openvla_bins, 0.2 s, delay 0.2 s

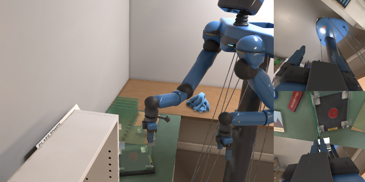R 73 267 1467, -2 91 41, -15 -40 90, 11. L 495 350 1522, 10 90 42, -14 -40 91, 94. Base. Camera 1060, 2 -92 -40

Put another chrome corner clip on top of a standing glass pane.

127 131 129 128 128 128 0 128 128 128 128 128 128 255 128 128 128
